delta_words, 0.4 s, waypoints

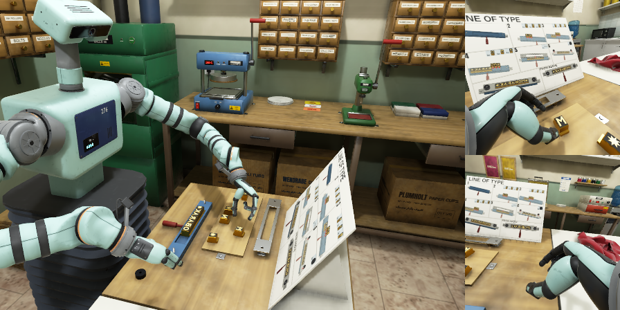R -137 531 592, 34 79 52, 84 0 -54, 22, tips 13 15 105, 13 64 105, 5 37 62. L 40 571 837, -24 76 -60, -93 0 37, 23, tips 13 -15 105, 13 -64 106, 5 -36 62. Base. Camera 631, 1 40 92, 100 -1 0

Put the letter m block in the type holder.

R right 0 close 1t500500500i500500500m500500499 L left 9 down 13 near 26 tipnear 1t500500500i500501500m500500500 B500500500
